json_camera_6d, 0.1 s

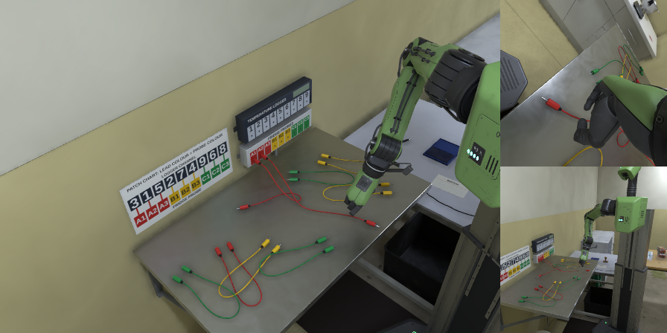R 337 122 1318, 5 47 88, -63 70 -34, 9, tips 18 30 107, 17 65 108, 7 44 74, -10 40 66. Base. Camera 1030, -8 -76 -65
{"arm": {"position": [0.337, 0.122, 1.318], "rotation": [0.774, 0.536, -0.337, -0.631, 0.698, -0.338], "gripper": 0.009, "thumb": [0.018, 0.030, 0.107], "index": [0.017, 0.065, 0.108], "middle": [0.007, 0.044, 0.074], "ring": [-0.010, 0.040, 0.066]}, "base": [0.000, 0.000, 0.000]}

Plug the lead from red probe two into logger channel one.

{"arm": {"position": [0.338, 0.130, 1.322], "rotation": [0.776, 0.527, -0.348, -0.630, 0.683, -0.369], "gripper": 0.009, "thumb": [0.018, 0.029, 0.107], "index": [0.017, 0.065, 0.108], "middle": [0.007, 0.044, 0.074], "ring": [-0.010, 0.040, 0.066]}, "base": [0.000, 0.000, 0.000]}
